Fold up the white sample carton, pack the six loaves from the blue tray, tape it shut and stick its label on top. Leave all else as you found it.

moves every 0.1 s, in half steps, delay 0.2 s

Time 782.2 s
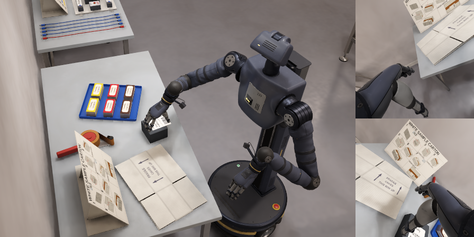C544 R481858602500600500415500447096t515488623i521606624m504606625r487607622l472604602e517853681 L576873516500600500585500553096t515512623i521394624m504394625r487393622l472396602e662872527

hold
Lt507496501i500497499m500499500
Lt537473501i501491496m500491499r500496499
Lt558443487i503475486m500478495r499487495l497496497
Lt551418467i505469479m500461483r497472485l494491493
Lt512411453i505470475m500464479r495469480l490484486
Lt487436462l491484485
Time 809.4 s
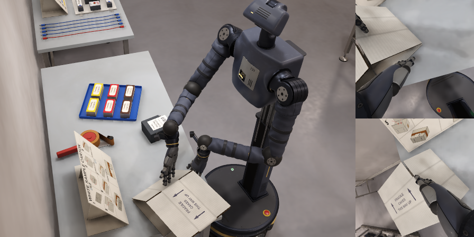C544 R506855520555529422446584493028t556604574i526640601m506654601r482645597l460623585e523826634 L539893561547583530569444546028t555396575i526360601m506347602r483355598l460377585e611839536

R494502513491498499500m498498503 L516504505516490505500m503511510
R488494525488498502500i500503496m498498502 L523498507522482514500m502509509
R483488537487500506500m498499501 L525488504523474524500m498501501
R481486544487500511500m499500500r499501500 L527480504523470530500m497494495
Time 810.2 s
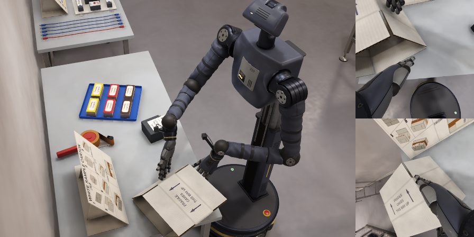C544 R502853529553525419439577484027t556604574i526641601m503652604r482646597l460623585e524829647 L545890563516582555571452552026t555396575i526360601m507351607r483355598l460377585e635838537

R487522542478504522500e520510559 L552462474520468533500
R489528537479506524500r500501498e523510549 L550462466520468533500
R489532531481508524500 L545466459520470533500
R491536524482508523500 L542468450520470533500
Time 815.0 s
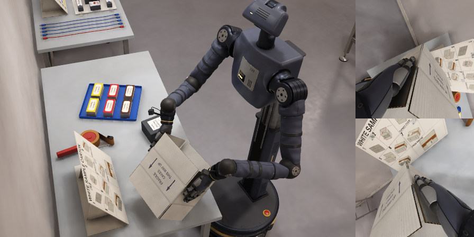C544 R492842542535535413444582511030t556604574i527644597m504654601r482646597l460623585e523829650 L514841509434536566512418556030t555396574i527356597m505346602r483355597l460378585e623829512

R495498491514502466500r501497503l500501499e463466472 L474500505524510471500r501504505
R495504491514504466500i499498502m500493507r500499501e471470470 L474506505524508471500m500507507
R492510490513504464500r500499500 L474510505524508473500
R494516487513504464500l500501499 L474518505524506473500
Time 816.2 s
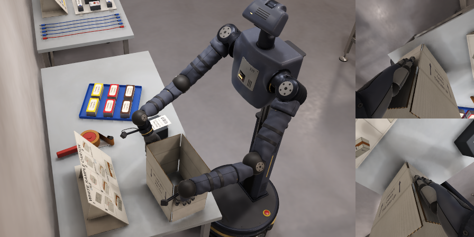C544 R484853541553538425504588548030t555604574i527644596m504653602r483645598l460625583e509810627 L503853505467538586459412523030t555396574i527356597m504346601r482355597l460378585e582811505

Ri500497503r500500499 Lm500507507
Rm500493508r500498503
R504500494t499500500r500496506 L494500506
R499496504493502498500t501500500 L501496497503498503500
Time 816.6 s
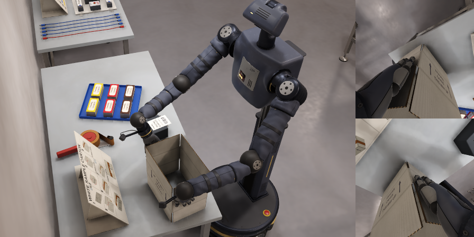C544 R484855540554538425506587549031t555604574i527645595m505654601r482648592l460625583e508809625 L503855505468538587456413522030t555396574i526356597m504346602r482355598l460378585e579810505

R496490518492502501500t501500500i500497504m500492508r500499502 L510490486502498506500
R491472535489502506500i500497503m500493507 L524474473499498511500
R489452548487502513500i500501500m500496504e486518577 L536452462495498516500i501499499r500500499
R495430553488498521500i500502498m500503497e480510591 L542428467489500523500m500497497r500497496e576502457
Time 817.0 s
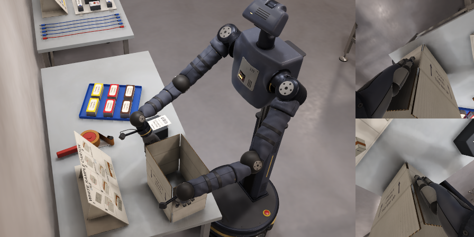C544 R483854542554537424506588548028t556604574i526642598m505651605r483644598l460625583e508810628 L503854504467537587457412522027t555396574i526357598m504350605r482358601l460378585e580810504

R505412547488494525500m500506494e483504580 L540412480486506526500m500494494r500496496e583486446
R513406533491484524500i500500499m500506494e482490546 L535408497484518520500e562466445
R519408519496472520500i500499500e475472515 L526410508481530513500e533444449
R522420507503460516500i500499500e467452490 L522422520480544505500e507430451
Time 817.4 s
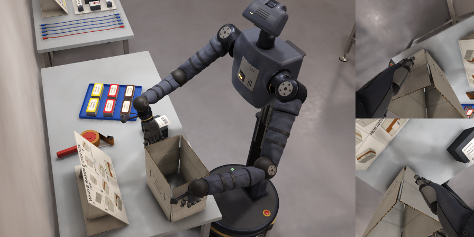C544 R482840552549538422492591540027t556604574i526642599m504650606r483645597l460625583e505813644 L511840497463539584471409529028t555396574i527356597m504350605r482357599l460378585e595810496

R524434502508450512500i500503496e458434481 L520438527478554499500e492424458
R528450501510446511500e456426481 L521454531476556498500e488426466
R530464507511446513500i501505494e461428486 L527468531476558498500e492430471
R530476513510448516500e469434489 L534482526475558502500e502436474
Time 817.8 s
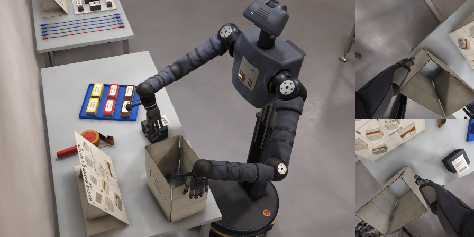C544 R487823555563546438470588536027t556604574i526639603m504653602r483645598l460625583e499804645 L517824501486550585488414549029t555396574i527356597m504347603r483355598l460378585e598796486

R529486516508448516500e475440496 L537494521476558504500e510450480
R527498518506448517500i500499500e477442501 L540504518477558508500
R526504521504446518500i500503496e480446505 L542510513476558510500
R522508526503446516500e485456507 L542514507477556512500
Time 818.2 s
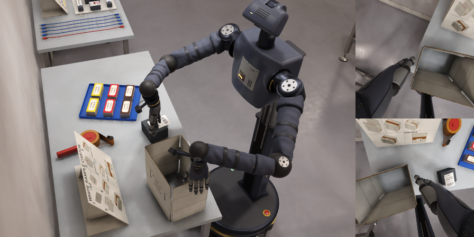C544 R494818558575558469449582526028t556604574i527641600m504653602r483645598l460625583e492789642 L525820507520565573513424564029t555396574i527356597m504347603r483355598l460378585e598783480

R519508530501448516500e491474511 L542516500479556513500
R515510533499448517500 L544518493482556517500
R514510535498448518500 L545518489483558518500
R508512537496448518500i500499500 L543518483486558520500
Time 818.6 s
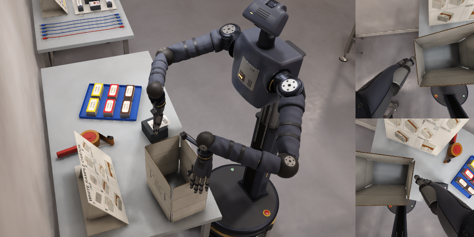C544 R498820564575566496434575508028t556604574i526640601m504653602r483645598l460625583e488780644 L534823507538577552542436564029t555396574i527356597m504347603r483355598l460378585e605781478

R504512537493448517500i500503496 L539520478486556522500
R498512539493448515500 L533520472489556523500
R495512540491448516500 L529520467491556524500
R491512541490448514500 L526518464496556525500
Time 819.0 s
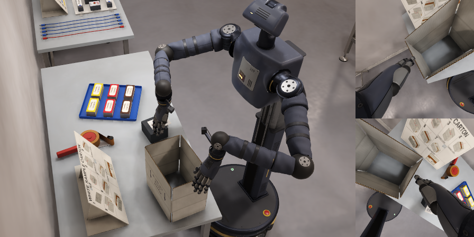C544 R500823572562576521427565478028t556604574i526639602m504653602r483645598l460625583e488780649 L543827503543587524574451546029t555396574i527356597m504347603r483355598l460378585e619779476

R486512541489448512500i500499500 L523518461498558526500
R481510538487448513500i501503497 L515512457500558525500
R476510536485448511500 L508508455502556525500
R471508533484448510500 L501504453505556526500
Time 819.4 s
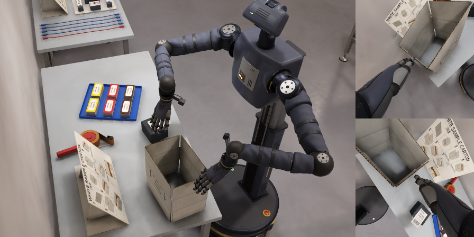C544 R497826582539584537437554443028t556604574i526640601m504653602r483645598l460625583e487780659 L549832494530596501595470507029t555396574i527356597m504347603r483355598l460378585e636775477

R466506531485448507500i500500499 L497504453506556525500
R463504527485448505500i500500499 L488502451510558524500
R462502524482448504500 L482504453512558523500
R456502519482448504500i500503496 L477506457513558521500
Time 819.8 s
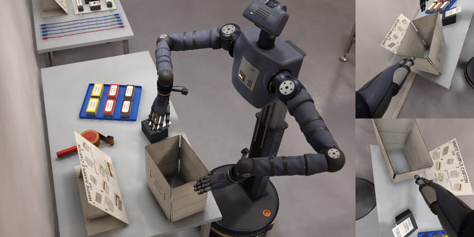C544 R491828590517591538461542418029t556604574i527642599m504653602r483645598l460625583e489780671 L549834484511599496593489466029t555396574i527356597m504347603r483355598l460378585e643771478

R455502515482448502500 L472508461517558518500
R455504511483450499500 L468510467518556517500
R458504508485454499500 L466510474516550516500
R468504505489466499500 L473508482512538511500
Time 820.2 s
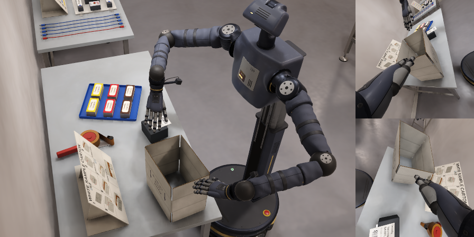C544 R481828594501595530495530405028t556604574i526640601m504653602r483645598l460625583e491780681 L544835475495600506571507430029t555396574i527356597m504347603r483355598l460378585e634778477

R480502503491478499500 L483504489508524506500
R492502501496488499500 L494502494503512501500
L499500498500504500500
hold
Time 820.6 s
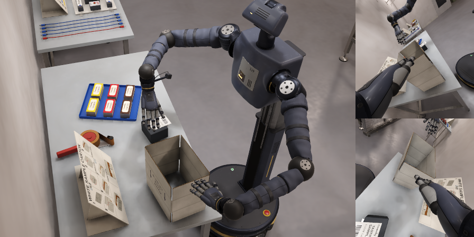C544 R474829594496598521520521404028t556604574i526640601m504653602r483645598l460625583e492781682 L537836472490598518547521414029t555396574i527356597m504347603r483355598l460378585e618785478

hold
hold
Lt514509503i499502502m500501500
Lt530537517i497506505m500506504r501502501l501499500
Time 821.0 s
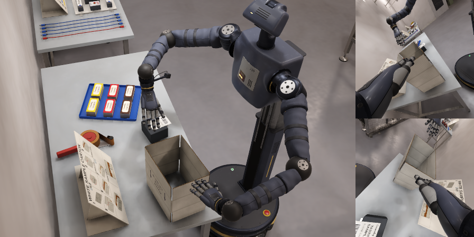C544 R474829594495598520522521405028t556604574i526640601m504653602r483645598l460625583e492781682 L537836471490598519546521414029t555396574i527356597m504347603r483355598l460378585e617786478

Lt523571533i495510508m500512505r503506504l503499499
Lt489597538i495511507m500517504r504508504l506498499
Lt443603521i497508505m500516501r504508504l508499499
Lt439572504
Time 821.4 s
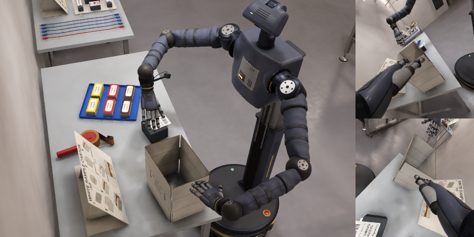C544 R474829594495598520522521405028t556604574i526640601m504653602r483645598l460625583e492781682 L537836471490598519546521414054t582427590i524362602m504354607r484358600l461376585e617786478

Lt457542491r501504501
Lt480517490r500504501
Lt491508493
Lt496503496
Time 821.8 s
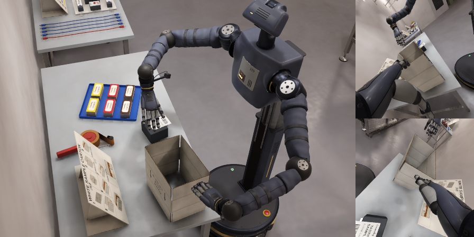C544 R474829594495598520522521405028t556604574i526640601m504653602r483645598l460625583e492781682 L537836471490598519546521414096t524529613i521370607m504369608r487366604l468376584e617786478

R500502500 L499502503
R502512495 L496512506t499500499
R506524487 L492526513
R511542477 L487542523
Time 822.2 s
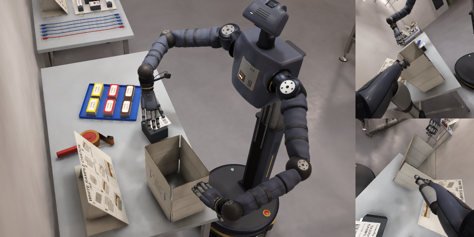C544 R474829594495598520522521405028t556604574i526640601m504653602r483645598l460625583e492781682 L537836471490598519546521414096t516536607i521370607m504370608r487370604l470377585e617786478

R515552470 L481552532
R520550466 L479548537
R519536464 L477538539
R522520459 L477520544e492506503
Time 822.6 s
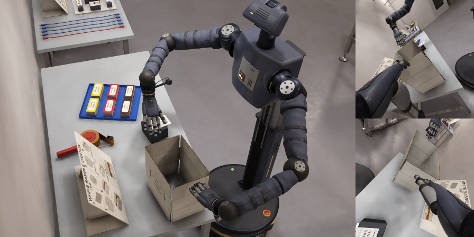C544 R475836591495598520522521405028t556604574i526640601m504653602r483645598l460625583e492785678 L535843475490598519546521414096t515536606i521370607m504370608r487370604l470376585e615790480

R525508456 L478508546
R526506453m500501499 L475504544
R526512453m501501498 L476514546
R525522456m502502498e497508461 L476522546i499497498m499499500
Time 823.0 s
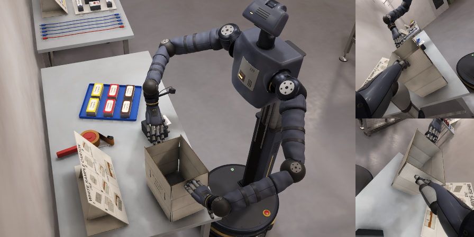C544 R480842581495598520522521405027t556604574i526640601m504652604r483645598l460625583e491788671 L530850485490598518546521414096t515536606i522372608m504370608r487370604l470376585e613792481

R524530458 L477530544i499496497
R521538463m503505494 L479538537
R518544471m503504495 L483546531i500499499m499496499
R514550478m503504494 L489552523i500500501m499495499
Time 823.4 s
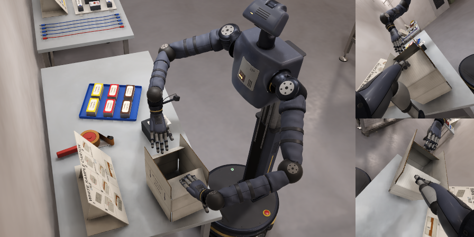C544 R485846572495598520521520404026t556604574i526640601m503649607r483645598l460625583e491791663 L525854494490598519546521414096t515536606i521370607m505373609r487370604l470376585e611795483

R509552484m503504495 L491552516i500501501
R505546490m503503496 L495546510m500498500
R502534495m502502497 L498534505
Rm501502498 L499518503m500501501
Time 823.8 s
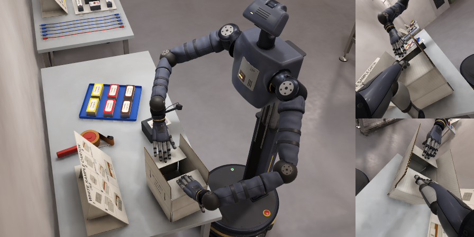C544 R488856567495598519521520404028t556604574i526640601m504654601r483645598l460625583e493796658 L522863499490598519546522414096t515536606i521369607m504367607r487370604l470376585e608800486

Ri501503495
R501504502i501503495m500500502 L500504500i501501501m500502501
Ri501503495m499497505 Lm501502501
Ri501503495m498497504 Lm501503501
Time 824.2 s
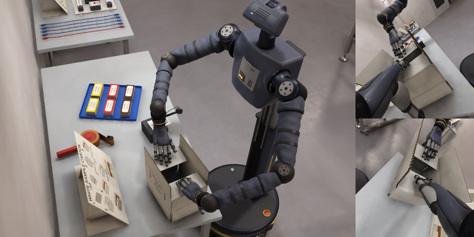C544 R488860567495598519522520404030t556604574i526641600m506657597r483645598l460625583e494797657 L522867499490598519546522414096t515536606i520370606m503367607r487370604l470376585e606802487

Ri501503494m498496505
R499498503i501503494m498495505 L501498497
R495484510i500500499m499494506 L502484495i501501501m501503502
R487466519m499498501 L504466492
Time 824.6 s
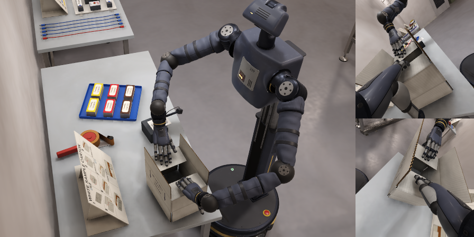C544 R488860566495598519522520404030t556604574i527642599m505655600r482645597l460625583e494798657 L522868499490598519546522414096t515536606i521370607m504368607r487370604l470376585e606802487

R482442529i500499500m499500498 L506442487e514466478
R481426538i500503496m499502496 L507424485m500503502
R485422543501502502500m499502496 L503420490497500499500
R494430544497506503500m500503495 L491426505497500497500i499500499
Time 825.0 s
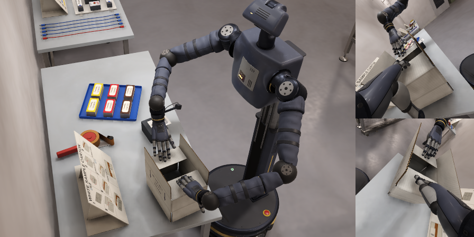C544 R487855569495598519522520405027t556604574i526640601m504651606r482645597l460625583e493794661 L522863498490598519546521414096t515536606i522370607m505369608r487370604l470376585e609799485

R514448546490512508500m501503496 L468440530496500493500m499499499
R534468550486516513500 L445454555492502488500
R546478554482518515500m501503496e521488588 L432462572489502487500m500498499
R548482553480520515500i500499500 L428464575487500487500
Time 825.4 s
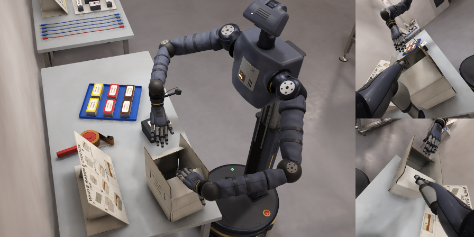C544 R485840578493598518519518403027t556604574i526641601m503650606r482645597l460625583e492788673 L522847497491598517546519413096t515536606i521371607m505371610r487370604l470376585e609792482

R551486550481520517500i501503496 L432468574490500489500e420482519
R555490536479518518500 L438472567490500491500
R559502505472514524500 L454486550494500494500
R561516475464508529500 L472498535497500497500
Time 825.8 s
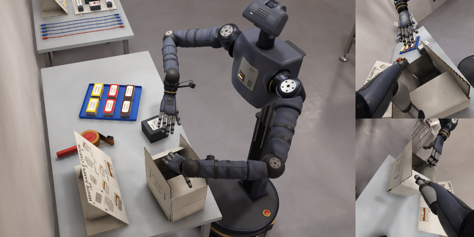C544 R495835590482598504501504400026t556604574i526639603m505650606r482645597l460625583e498787691 L506838514502600508547506412096t515536606i521371607m504370609r487370604l470376585e592790485

R562526453460504533500i500499500 L484508522
R562530445461502534500i500503496 L491510516
R560530441459502535500 L493514515
R558532440459502535500 L493518515
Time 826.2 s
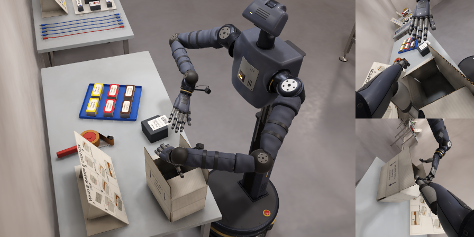C544 R507837586463591482495479402026t556604574i527640601m505650606r483645597l460625583e506798696 L499837522506600505547502412096t515536606i521371607m504369609r487370604l470376585e583789489

R543532441466496531500 L494526513
R523530444474486524500e544546479 L498538507
R505526447481480519500i500499500e518522479 L498546501
R497526448484478516500i500503496e510518480 L497552499
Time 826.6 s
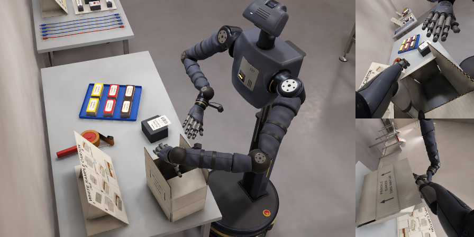C544 R518842572444572459503453412027t556604574i526641600m505650606r483645597l460625583e522819691 L498841526505600505547502412096t515536606i521371607m504369609r487370604l470376585e581791491

R495524449486478513500 L500554500
R496522451485478511500 L501552502
R496520451485478511500 L502552499
R497518448485476511500i500499500e585556465 L502552499m499501500
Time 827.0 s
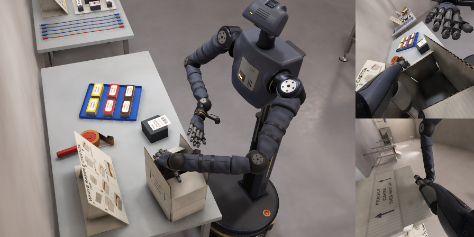C544 R518847561443559442522443421027t556604574i526640601m505650606r483645597l460625583e526824687 L497851526505600505547502412096t515536606i521371607m504369608r487370604l470376585e581795493

R498516452491480510500i501502497e632570453 L502546499
R496522470496486508500i501503496e657562445 L502538499t501499501m499502501
R496516489e612536458 L503526497t501499502
R497504499e547512484 Lm499502502
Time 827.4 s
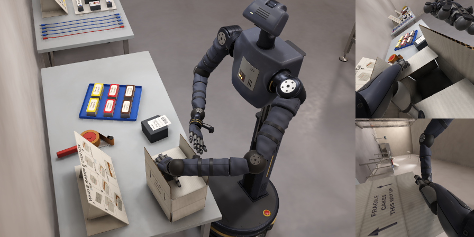C544 R518850549449548428539438432026t556604574i526639602m505650606r483645597l460625583e543835679 L497860526505600505547502412096t515537605i521371607m504368607r487370604l470376585e580799496

Ri500503496e508502497 Lm500503502
Re498500501 Lm500504503
Ri500499500
Ri500503496 L503510497499500498500m499504503
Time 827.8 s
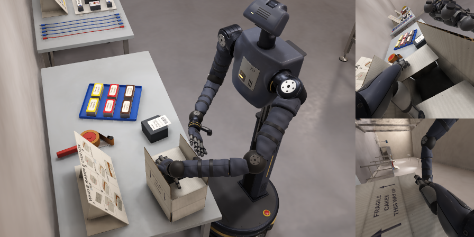C544 R518852548450546427542439433027t556604574i527641601m505650606r483645597l460625583e558840673 L497862526504600505547503412096t515536606i521371607m504368607r487370604l470376585e580800497

hold
R499500496 Lm499505503
hold
Lm499506503
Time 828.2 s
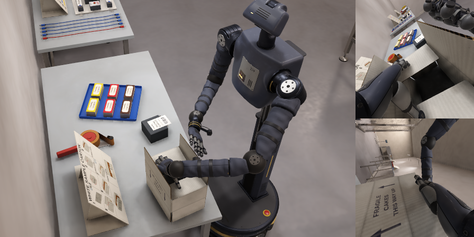C544 R518852548450546426542439433026t556604574i526640601m505650606r483645597l460625583e557840673 L497862526505600505547502412096t515536606i521371607m504368607r487370604l470376585e580800497

Ri500499500 Lt500499500
Ri501503496 Lm499506503
R495500498 Lm499506504
R485498493
R472500486 Lm500506504
